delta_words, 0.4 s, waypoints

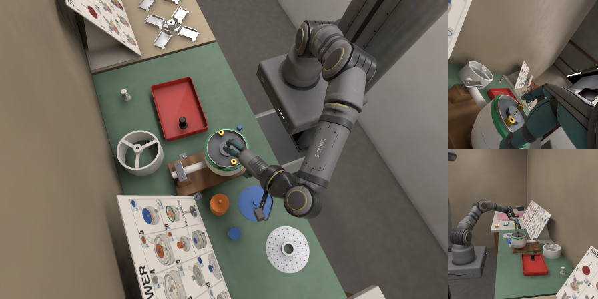R 68 641 232, -28 89 35, -56 -45 70, 78, tips 13 -6 104, 20 83 106, 6 86 105. Base. Camera 804, 5 92 38, 100 -5 0

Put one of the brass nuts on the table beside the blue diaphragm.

R left 3 down 4 away 4 tipnear 12 cw 4 tipright 8 close 36t500522500i501486499m500480500 B500500500
